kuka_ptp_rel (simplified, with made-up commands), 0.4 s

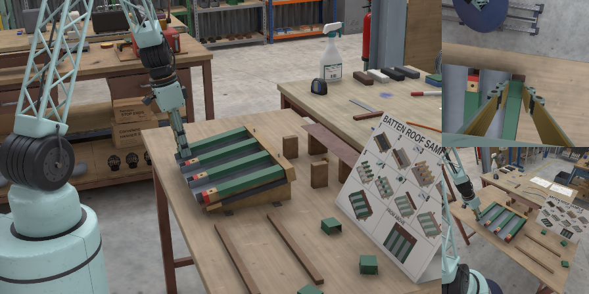R joints 2 25 134 -27 16 -110, 600 -66 74, 13 -13 -98, 72 69 0, 36. Torso joints 34. Base. Camera -902 -1069 816, 80 46 -38, 47 -88 -6

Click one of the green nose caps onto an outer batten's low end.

PTP_REL {A1 0.19, A2 1.49, A3 -0.02, A4 -2.50, A5 -1.26, A6 2.41}
GRIP(26.9)
